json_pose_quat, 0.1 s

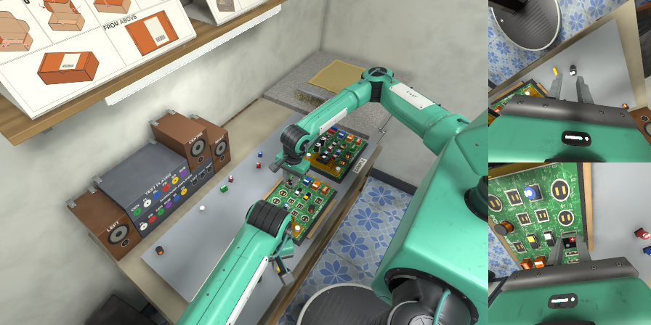R 502 -129 60, 0 1 -100, 100 0 0, 27. L 362 217 168, 0 0 -100, 66 75 0, 29. Base. Camera 199 467 867, 45 -52 -73, -78 -62 -4
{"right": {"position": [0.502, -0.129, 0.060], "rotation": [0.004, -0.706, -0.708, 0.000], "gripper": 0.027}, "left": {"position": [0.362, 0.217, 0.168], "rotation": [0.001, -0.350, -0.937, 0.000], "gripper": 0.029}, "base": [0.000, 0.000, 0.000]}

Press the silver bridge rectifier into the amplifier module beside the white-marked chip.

{"right": {"position": [0.502, -0.129, 0.052], "gripper": 0.000}, "left": {"position": [0.362, 0.217, 0.167]}}
